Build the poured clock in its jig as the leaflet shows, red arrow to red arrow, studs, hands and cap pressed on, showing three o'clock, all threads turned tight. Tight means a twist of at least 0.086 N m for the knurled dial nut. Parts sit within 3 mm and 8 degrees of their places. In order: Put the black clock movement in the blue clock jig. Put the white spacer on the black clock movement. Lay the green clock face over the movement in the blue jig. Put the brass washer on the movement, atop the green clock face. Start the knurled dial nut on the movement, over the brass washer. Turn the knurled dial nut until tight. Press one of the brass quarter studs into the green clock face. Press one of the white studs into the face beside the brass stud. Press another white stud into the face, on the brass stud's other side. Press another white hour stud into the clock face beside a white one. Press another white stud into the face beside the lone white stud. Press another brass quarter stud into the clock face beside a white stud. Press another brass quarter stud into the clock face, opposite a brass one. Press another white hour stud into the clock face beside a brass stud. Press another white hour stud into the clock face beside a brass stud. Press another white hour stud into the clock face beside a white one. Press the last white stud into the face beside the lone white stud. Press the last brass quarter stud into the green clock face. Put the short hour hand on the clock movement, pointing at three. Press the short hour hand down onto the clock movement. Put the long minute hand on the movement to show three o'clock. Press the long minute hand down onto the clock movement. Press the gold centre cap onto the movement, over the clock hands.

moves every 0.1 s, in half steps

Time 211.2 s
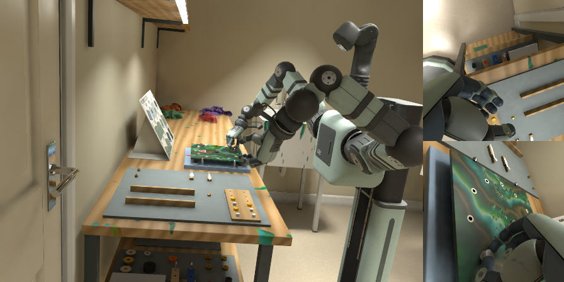C514 R540615664499600500431499428002t514527590i516547591m506538554r491535547e586517655 L527561467440524577485403519025t512479605i518442606m504442606r490442602e610542433

R501518499m500500499r500501500
hold
hold
R501506499
R500500500
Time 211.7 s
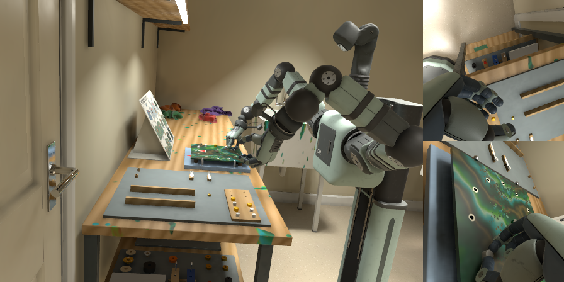C514 R540616664499600500431499428002t514527590i516547591m506538553r491536547e586518655 L527561467440524577485403519025t512479605i518442606m504442606r490442602e610542433

hold
hold
R501500499
hold
Rt503518490i504484489
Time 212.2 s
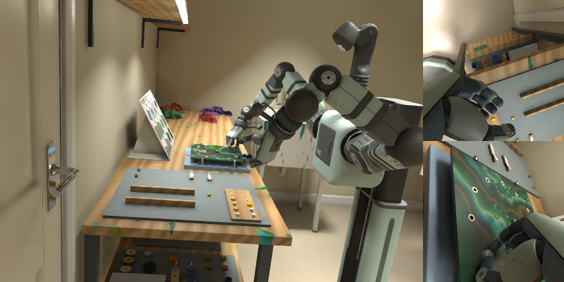C514 R540616664500600500431499428002t514528590i515547592m506538553r491536547e586518655 L527561467440524577485403519025t512479605i518442606m504442606r490442602e610542433

Rt501506497i501494497
R501498499t500499500i500501500
R501496499
R501492499t500499500
